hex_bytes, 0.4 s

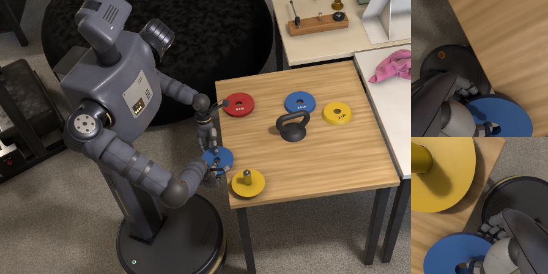R -192 1631 1205, 18 48 86, -2 87 -49, 33, tips 15 22 124, 21 69 125, 4 71 125, -13 71 122, -27 74 109. L -194 1619 1296, 20 56 -80, 21 -82 -53, 35, tips 15 -22 125, 21 -71 126, 4 -72 126, -13 -76 122, -28 -74 110. Base. Camera 1640, -11 76 64, 99 14 0

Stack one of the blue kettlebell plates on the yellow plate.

8C074679374F7B9796A698008008008008008008008008008008008008008008007E882B7DA7F18A08D6AAC8008008008008008008028087F18058277F0800800800800800800
